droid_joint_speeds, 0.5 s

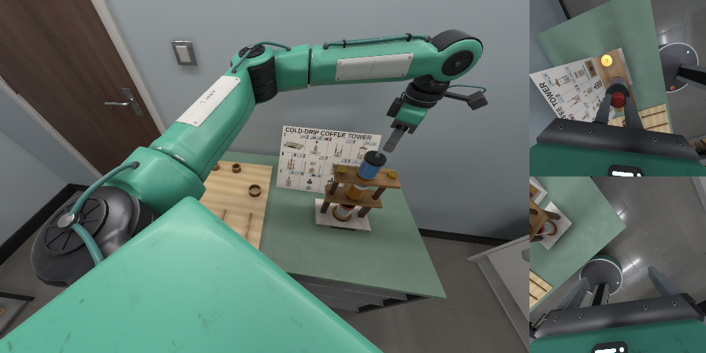R joints 109 64 -95 118 -77 97 -125, 487 -313 1148, 0 0 -100, 0 -100 0, 110. L joints 99 16 -86 79 98 -97 -26, 639 20 1157, 0 -1 -100, -100 0 0, 24. Torso joints 689. Base. Head 38 49. Camera 117 46 1477, 51 41 -76, 62 -78 0

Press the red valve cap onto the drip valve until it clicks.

[0.00, 0.00, 0.00, 0.00, 0.00, 0.00, 0.00, 0.00, -0.02, 0.04, 0.00, 0.04, -0.01, 0.01, 0.00, 0.86, 0.000, 0.000, 0.000, 0.000, 0.00, 0.00]
